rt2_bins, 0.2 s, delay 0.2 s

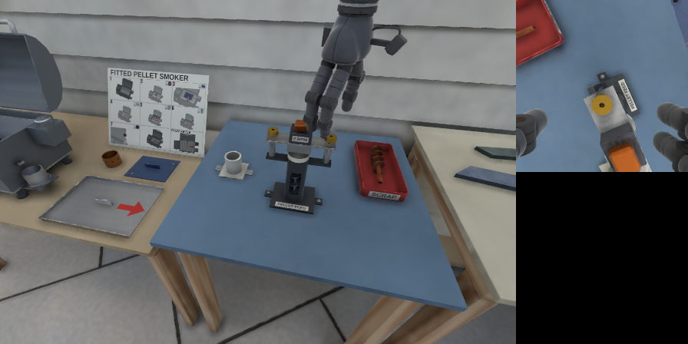R 621 53 271, 2 -1 -100, -95 32 -2, 102, tips 0 -63 177, 15 61 179, -15 62 179. Base. Camera 134 28 508, 70 29 -65, 37 -93 0

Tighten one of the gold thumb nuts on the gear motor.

0 117 146 124 124 125 71 0 128 128 128 128 129 128 128 130 128 128 128 128
